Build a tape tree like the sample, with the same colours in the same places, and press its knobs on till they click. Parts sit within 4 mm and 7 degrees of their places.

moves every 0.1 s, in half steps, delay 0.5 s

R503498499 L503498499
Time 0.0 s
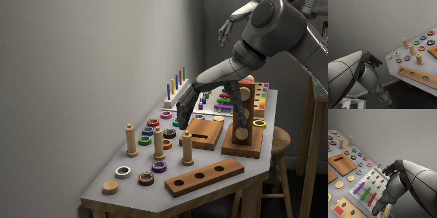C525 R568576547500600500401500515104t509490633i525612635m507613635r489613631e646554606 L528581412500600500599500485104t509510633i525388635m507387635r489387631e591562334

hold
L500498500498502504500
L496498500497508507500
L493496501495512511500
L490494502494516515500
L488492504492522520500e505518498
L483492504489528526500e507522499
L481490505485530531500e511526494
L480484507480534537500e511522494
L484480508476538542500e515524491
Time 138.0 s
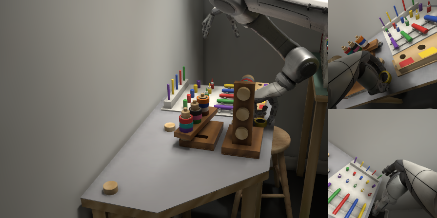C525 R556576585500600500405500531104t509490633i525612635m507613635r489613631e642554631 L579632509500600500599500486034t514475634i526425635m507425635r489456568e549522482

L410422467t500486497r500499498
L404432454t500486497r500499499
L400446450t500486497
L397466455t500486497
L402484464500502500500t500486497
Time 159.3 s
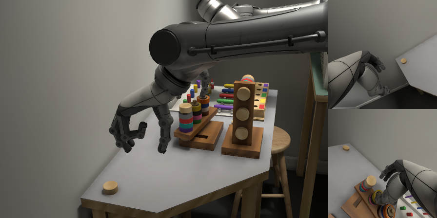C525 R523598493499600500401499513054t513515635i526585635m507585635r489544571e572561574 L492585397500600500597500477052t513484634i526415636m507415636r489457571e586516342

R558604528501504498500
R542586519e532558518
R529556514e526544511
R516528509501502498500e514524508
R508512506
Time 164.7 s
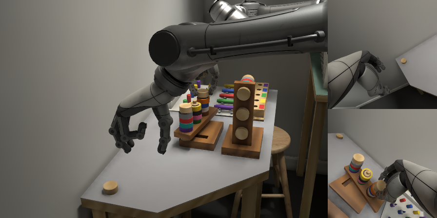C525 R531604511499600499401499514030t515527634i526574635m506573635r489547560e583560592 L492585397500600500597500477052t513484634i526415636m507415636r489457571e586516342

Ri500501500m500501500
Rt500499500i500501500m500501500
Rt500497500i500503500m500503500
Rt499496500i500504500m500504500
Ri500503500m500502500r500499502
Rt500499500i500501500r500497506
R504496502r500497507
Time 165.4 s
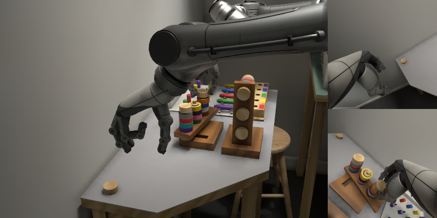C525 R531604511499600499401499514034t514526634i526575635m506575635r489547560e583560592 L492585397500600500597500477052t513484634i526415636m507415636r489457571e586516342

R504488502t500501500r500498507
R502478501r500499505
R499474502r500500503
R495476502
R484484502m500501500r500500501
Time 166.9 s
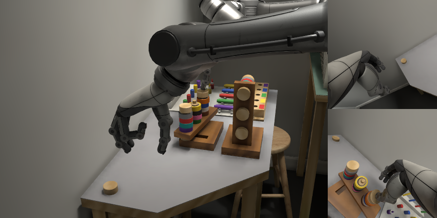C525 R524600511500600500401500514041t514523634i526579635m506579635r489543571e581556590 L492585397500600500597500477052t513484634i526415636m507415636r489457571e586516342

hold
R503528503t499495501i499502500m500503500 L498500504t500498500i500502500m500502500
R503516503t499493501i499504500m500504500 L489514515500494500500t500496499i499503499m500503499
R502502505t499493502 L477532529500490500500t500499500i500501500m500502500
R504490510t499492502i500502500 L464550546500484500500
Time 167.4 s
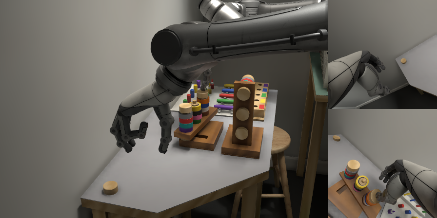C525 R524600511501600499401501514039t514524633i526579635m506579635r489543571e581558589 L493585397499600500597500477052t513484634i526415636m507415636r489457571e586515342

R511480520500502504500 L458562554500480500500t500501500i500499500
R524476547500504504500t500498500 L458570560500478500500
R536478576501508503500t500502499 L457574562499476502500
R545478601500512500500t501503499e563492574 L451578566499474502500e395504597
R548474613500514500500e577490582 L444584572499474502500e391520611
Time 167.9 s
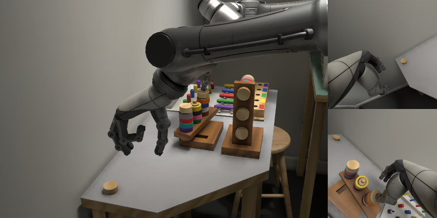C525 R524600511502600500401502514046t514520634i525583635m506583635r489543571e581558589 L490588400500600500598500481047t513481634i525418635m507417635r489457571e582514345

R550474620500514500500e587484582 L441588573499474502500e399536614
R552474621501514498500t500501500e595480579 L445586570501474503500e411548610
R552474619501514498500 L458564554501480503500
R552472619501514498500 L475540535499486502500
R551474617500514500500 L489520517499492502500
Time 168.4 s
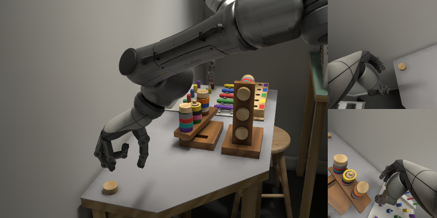C525 R530595526500600500402500519050t513517634i525583635m506583635r489543571e589554601 L478607414501600500600499501049t513482634i526417635m507417636r489457571e558513363

R547476606500512500500 L496508509
R536482584501510498500
R524486558501508498500
R510492528
hold
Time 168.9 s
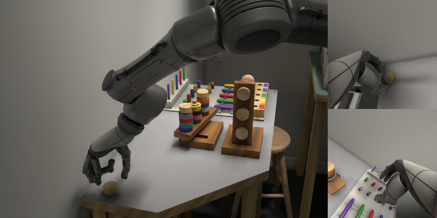C525 R541590553500600500405500530049t513518634i525583635m506583635r489543571e615548621 L465625429501600500598499518049t513482634i526417635m507417636r489457571e540521386

R503500499
hold
hold
hold
L501498498
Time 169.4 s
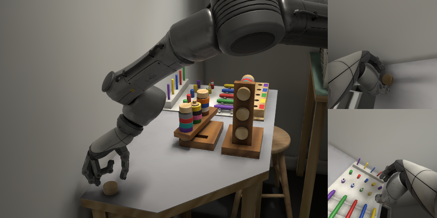C525 R550585576500600500408500539049t513518634i525583635m506583635r489543571e634543629 L464627431500600500598499521049t513482634i526417635m507417636r489457571e539523387

hold
hold
L503498499
hold
hold
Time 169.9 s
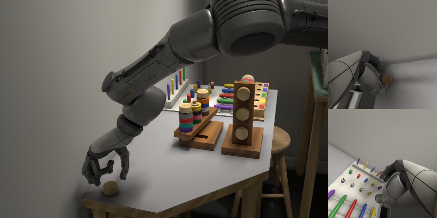C525 R550585576500600500408500539049t513518634i525583635m506583635r489543571e634543629 L464627431500600500598500521049t513482634i526417635m507417636r489457571e539523387

L503512499499500502500t500497500i500503500m500505499
L503526499t501493500i500507500m500508499
L503534499t502490500i500510500m500510499
L500530500t502489500i500510500m500510500
L502518501t501491500i500507500m500504500
Lt500499500i500501500m500500499
Lt500492498i499503499m500502499r500499498
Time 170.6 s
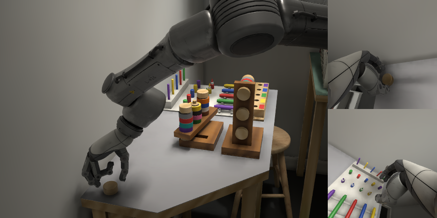C525 R550585576500600500408500539049t513518634i525583635m506583635r489543571e634543629 L464629430500600500598500521045t514480634i525418635m507420635r489457571e538523388

Lt501487496i499506498m500506498r500500497
L501496498t501486496i499507498r500500497
L503488499t501484496i499510498m500508498r500500497
L508476506t501485497r500500497
L518464518t501485497r500500497
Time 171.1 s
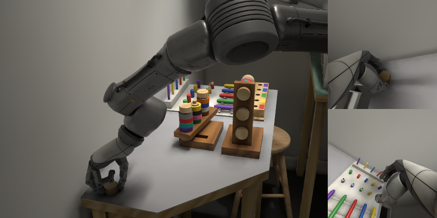C525 R550585576500600500408500539049t513518634i525583635m506583635r489543571e634543629 L464634430500600500598500521032t514474635i526425636m507427635r489457571e537527389

L539456542t501484497i498509498r500499497
L559448566t501484496i498508498r500499497
R502498501 L573444580t501484496r500499497e502454531
L577438586t501484496
L579436587t501484496r500499498
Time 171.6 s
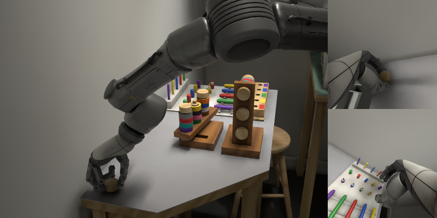C525 R550585576500600500408500539049t513518634i525583635m506583635r489543571e634543629 L465631431500600500598500521030t515473634i526427636m507428635r489456566e537525389

L579434587t501484496
L577432586t501484496r500498499
L576432588t501484496
L578436589t501484496e504456564
L582442590t501484496e502458572
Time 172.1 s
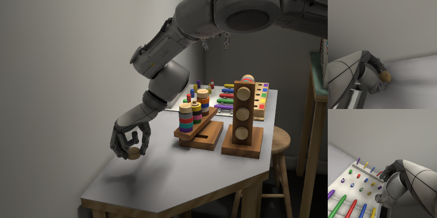C525 R550585576500600500408500539049t513518634i525583635m506583635r489543571e634543629 L480617449499600500598501521030t515473634i526427636m507428635r489455562e539515393

L585456594t501484496e501466581
L587472593t501484496
L586494590t501484496
L579512581t501484496
L561520558t501484496
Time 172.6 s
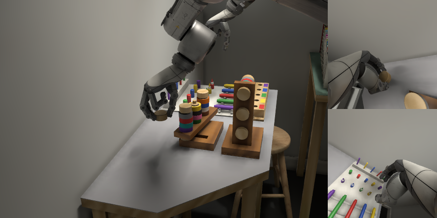C525 R550585576500600500408500539049t513518634i525583635m506583635r489543571e634543629 L500601472499600500598501521030t515473634i526427636m507428635r489453560e540503404

L536520532t501484496
L517514511t501484496
L506508502t501484496
L501502498t502484496
Lt502484496
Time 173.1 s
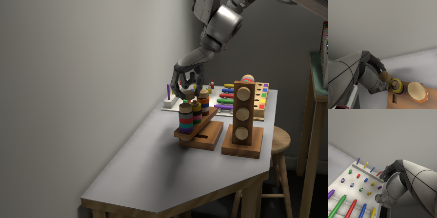C525 R550585576500600500408500539049t513518634i525583635m506583635r489543571e634543629 L521598495499600500598501521030t515473634i526427636m507428635r489453560e540498427

Lt502484496
Lt502484496
Lt502484496
Lt502484496
Lt502484496
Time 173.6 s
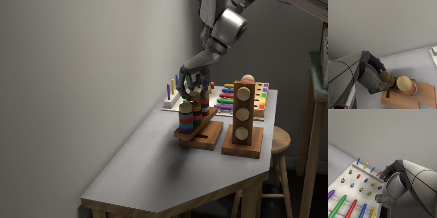C525 R550585576500600500408500539049t513518634i525583635m506583635r489543571e634543629 L524601498500600500598500521030t515473634i526427636m507428635r489453560e540500434

Lt502484496
L502500496t502484496
Lt502484496
Lt502484496
Lt502484496
Lt502484496
Lt502484496
L500498496t502484496
L500498494t502484496
L501498492t502484496
L500502494t502484496
L502508496t502484496
L501514498t502484496
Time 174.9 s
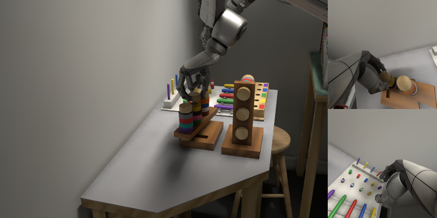C525 R550585576500600500408500539049t513518634i525583635m506583635r489543571e634543629 L524601498500600500598500521030t515473634i526427636m507428635r489453560e539500434

L501510498t502484496
L501504498t502484496
Lt502484496
Lt502484496
Lt502484496
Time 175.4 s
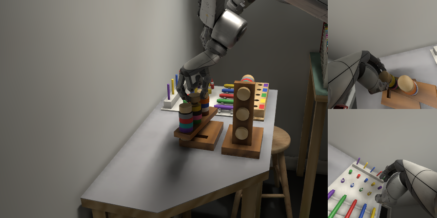C525 R550585576500600500408500539049t513518634i525583635m506583635r489543571e634543629 L523602497500600500598500521030t515473634i526427636m507428635r489453560e539500433

Lt501492498i499504499m500504499
Lt500501500i500501500m500501500
Li500499500m500499500
hold
Lt500499500i500499500m500499500
Lt500501500i500499500m500498500
Lt499504500i500496500m500495500
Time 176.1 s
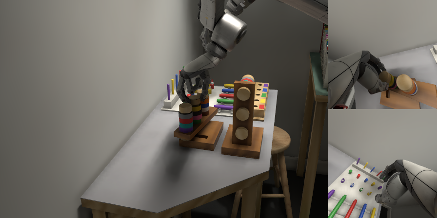C525 R550585576500600500408500539049t513518634i525583635m506583635r489543571e634543629 L523603497500600500598500521031t515474634i526426636m507428635r489453560e539501434

Lm500496500
Lt500502500m500497500r500501503
Lt500499500r500501505
L502494496r500501506
L502484496r500501506
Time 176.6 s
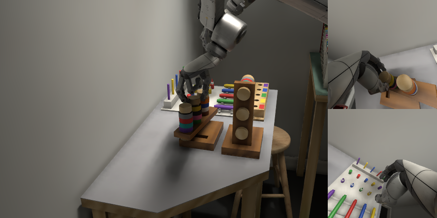C525 R550585576500600500408500539049t513518634i525583635m506583635r489543571e634543629 L523603497500600500598500521034t514476634i526425636m507426636r489453560e539501434

L501476498r500502505e508484497
L499474497r500502504
L491480496
L476488496
L469498496
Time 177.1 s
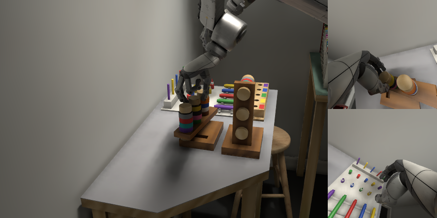C525 R550585576500600500408500539049t513518634i525583635m506583635r489543571e634543629 L523603497500600500598500521040t514478634i526421636m507421636r489454566e539501433

L472504495
L482510497
L493518497
L501522498
L501530498t500499500
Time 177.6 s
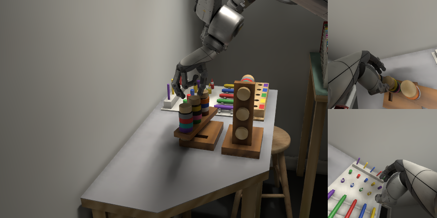C525 R550585576500600500408500539049t513518634i525583635m506583635r489543571e634543629 L521598497500600500598500521040t514478634i526421636m507421636r489457571e540498431

L499532497t500499500
L497532497
hold
hold
hold
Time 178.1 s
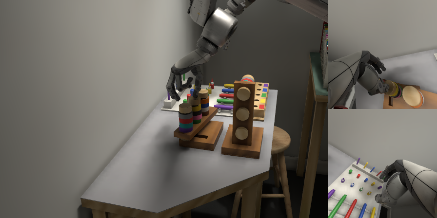C525 R550585576500600500408500539049t513518634i525583635m506583635r489543571e634543629 L517600497500600500598500521040t514478634i526421636m507421636r489457571e539500430

L500516496t499503502i500496500m500495500
L500502496498498506500t499504502
L501486498
L505472498t499503501
L505460498t500501500
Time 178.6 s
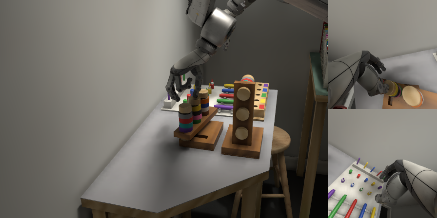C525 R550585576500600500408500539049t513518634i525583635m506583635r489543571e634543628 L517600497502600501598498520041t514478633i526421636m507421636r489457571e538501429

L506460496t500500499
L503476497t500499499
L501490498
hold
hold
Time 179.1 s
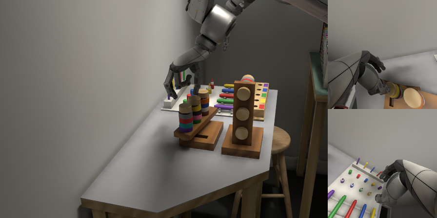C525 R549585576500600500408500539049t513518634i525583635m506583635r489543571e634543629 L516597497501600500598499521050t513483635i526417636m507417636r489457571e540499429

hold
L502498496
L499500497 B498501499
L496500500 B497502499
L493498501 B496502499
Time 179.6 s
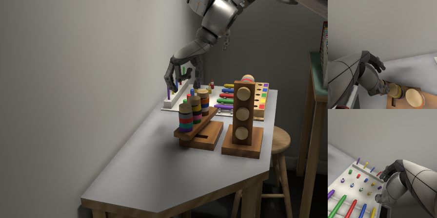C525 R550585576500600500408500539049t513518634i525583635m506583635r489543571e634543629 L516593497500600500598500521049t513482634i526417636m507417636r489457571e541497428

L493498501 B495503498
L490500502 B493503497
L490498504500498500500 B492504497
L487498505 B492504498
L486498507 B491505497
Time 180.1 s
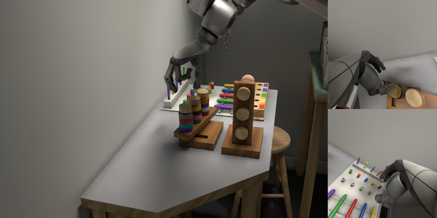C525 R551585575500600500408500539049t513518634i525583635m506583635r489543571e635543628 L516593497500600500598500521049t513482634i526417636m507417636r489457571e541497428

L482500506502498501500 B490506496
L482500508 B489507496
L482498508 B488507496
L482498508500498500500e498506516 B487507496
L478498510 B486507495
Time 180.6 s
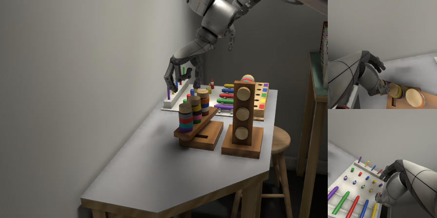C525 R555585574500600500408500540049t513518634i525583635m506583635r489543571e639543626 L516593497500600500598500521049t513482634i526417636m507417636r489457571e543498427

L478498512 B486507495
L476500510500498500500 B485507495
L476498510 B485508495
L476498510501498503500 B485509494
L476498512501498503500 B485509494
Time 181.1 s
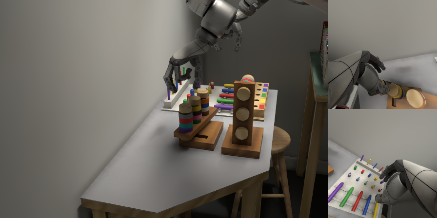C525 R560585570500600500409500541049t513518634i525583635m506583635r489543571e645543621 L516593496500600500598500521049t513482634i526417636m507417636r489457571e546499426

L474500511 B484508495
L476498512500498500500 B484508495
L476498512502496501500 B484508494
L476498512 B485509494
L476498512 B485508495
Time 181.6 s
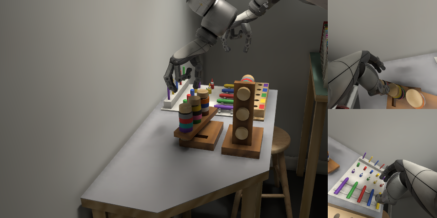C525 R569585566500600500410500543049t513518634i525583635m506583635r489543571e654543615 L516593497500600500598500521049t513482634i526417636m507417636r489457571e551501425

L474498511500498500500 B485508495
L476500510 B485508495
L479498509 B486508495
L479498509501498503500 B487507495
L479498509 B487507496
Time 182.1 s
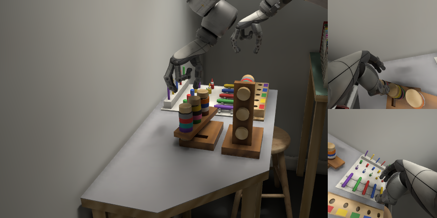C525 R577585561500600500411500545049t513518634i525583635m506583635r489543571e663543609 L516593497500600500598500521049t513482634i526417636m507417636r489457571e555505424

L481498509500498500500 B488507496
L482498506 B489506496
L485500505502498501500 B490505496
L484500506 B490505497
L487498505 B491505497
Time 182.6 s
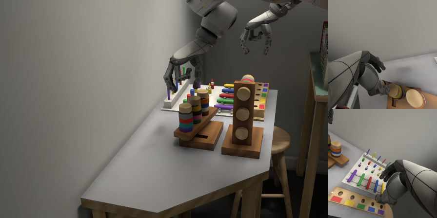C525 R584585557500600500411500546049t513518634i525583635m506583635r489543571e672543602 L516593497500600500598500521049t513482634i526417636m507417636r489457571e559508423

L490498502 B493504497
L491498501500498500500 B494503498
L492498503 B495503499
L495498502 B496502499
L498498499 B497501499
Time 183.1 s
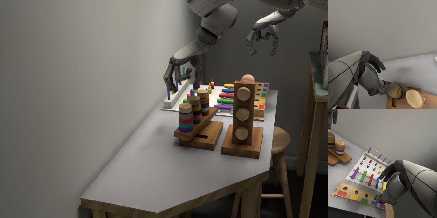C525 R590585553500600500412500548049t513518634i525583635m506583635r489543571e678543598 L516593497500600500598500521049t513482634i526417636m507417636r489457571e563510423

hold
L501498498
hold
hold
hold
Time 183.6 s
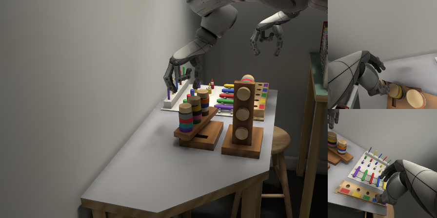C525 R592585551500600500412500548049t513518634i525583635m506583635r489543571e681543595 L516593496500600500598500521049t513482634i526417636m507417636r489457571e565512422

hold
L502510486502512501500t500502500i500497500m500498500
L500526474506524500500t499506500i500494500m500494500
L496540462521536502500t499509500i499491500m500491500
L495546455534542501500t499509500i499491500m500491500
L496548453544542499500
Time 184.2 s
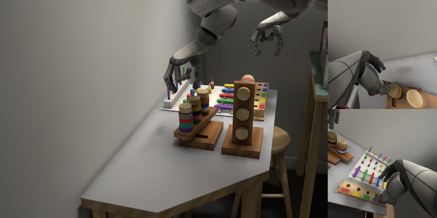C525 R592585551500600500412500548049t513518634i525583635m506583635r489543571e681543595 L516593496500600500598500521049t513482634i526417636m507417636r489457571e565512422

L498546458545538495500
L496544464537536494500
L492542466526534494500
L492536473518530494500
L492530477510526496500
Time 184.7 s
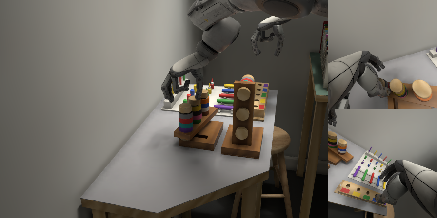C525 R592585551500600500412500548049t513518634i525583635m506583635r489543571e681543595 L515600491500599512600500498066t512490634i525408636m507408636r489457571e561514406

L494526482505522498500
L494522484504518500500
L495518487504516500500
L496516488503514499500
L498510490503510499500
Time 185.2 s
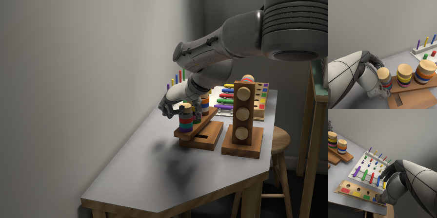C525 R592585551500600500412500548049t513518634i525583635m506583635r489543571e682543595 L514611483513592537594500467071t511493634i525405636m507405636r489457571e557527382

L500504494
hold
hold
hold
hold
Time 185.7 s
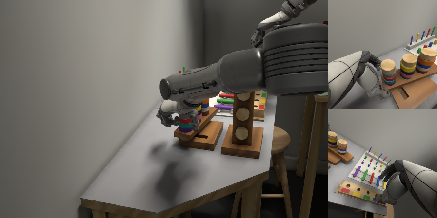C525 R592585551500600500412500548049t513518634i525583635m506583635r489543571e682543595 L513617479520591536588500452071t511493634i525405636m507405636r489457571e557539374

hold
hold
L504498502
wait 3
L507514505t500498500i500501500m500504500
L512530514499500502500t501495500i500505500m500507500e494512524
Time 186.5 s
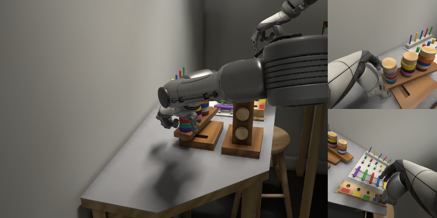C525 R592585551500600500412500548049t513518634i525583635m506583635r489543571e682543595 L513618479521590537587500450071t511493634i525405636m507405636r489457571e557542373

L514536514t501491500i500508500m500510500e494512530
L511526511t502490500i501510500m500510500e496510520
L507514505t502490500i500510500m500511500e499514513
Lt500502500i500510500m500500499e499502508
L505490498492500503500t500492499i500504499m499505498
L503472497482500506500t502471494i499513497m499514495r500500498
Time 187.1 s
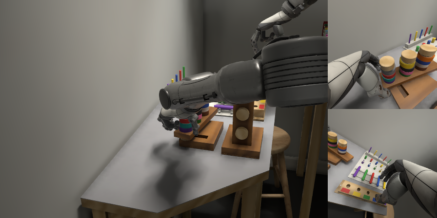C525 R592585551500600500412500548049t513518634i525583635m506583635r489543571e682543595 L514621480521591537587500450067t512491634i525407636m507409636r489457571e556543375

L499466482480500507500t505452485i498521495m499522493r500500497
L493466465479498509500t506448481i497525494m499524492r500500497
L487472449482498506500t506448480i497527493m499527491r500500497
L488474450485500505500t506449480i497528492r500500497
L493468458482498508500t506449480m499528490r500500497
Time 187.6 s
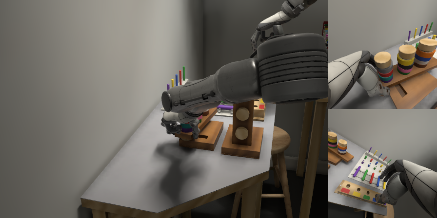C525 R592585551500600500412500548049t513518634i525583635m506583635r489543571e682543595 L514625482521591536587500450054t512487634i526418636m507416635r489457571e556541378

L502456475474496511500t506449480r500499497
L513446490469496513500t506449480r500499497
L519440501466494514500t506449480r500499497
L523440507465494516500t506449480e515432569
L523440512465492516500t505449480r500499498e518436577
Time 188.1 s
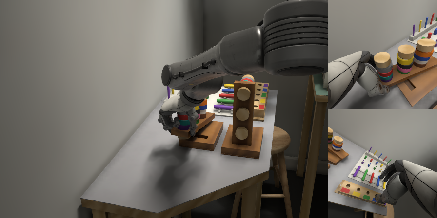C525 R592585551500600500412500548049t513518634i525583635m506583635r489543571e682543595 L512618473514597520587497451049t513483634i525417636m507417635r489456566e557530378

L528444516465492516500t505449480e521444580
L529446519465492516500t505449480r500498499e523452585
L528450520464494518500t505449480
L528452522464496518500t505449480
L522456524465496516500t505449480
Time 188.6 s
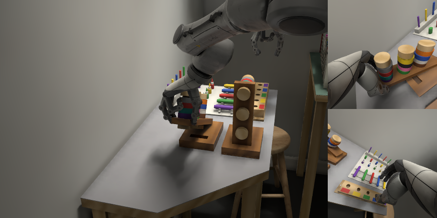C525 R592585551500600500412500548049t513518634i525583635m506583635r489543571e682543595 L513607469504600498590495456049t513483634i525417636m506418635r489455562e560513387

L517460527464496513500t505449480
L511466526463498511500t505449480
L506472526465500507500t505449480
L502478522472500504500t505449480
L498486514480502502500t504449480
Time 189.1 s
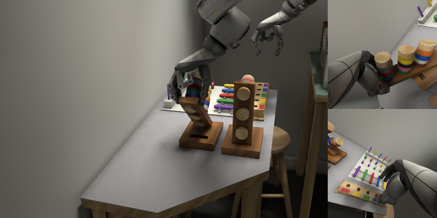C525 R592585551500600500412500548049t513518634i525583635m506583635r489543571e681543595 L519593472489593465593497463049t513483634i525417636m506418635r489453560e567500407

L498492504488502502500t504449480
L500494500t504449480
L501496498500500500500t504449480
Lt504449480
Lt504449480
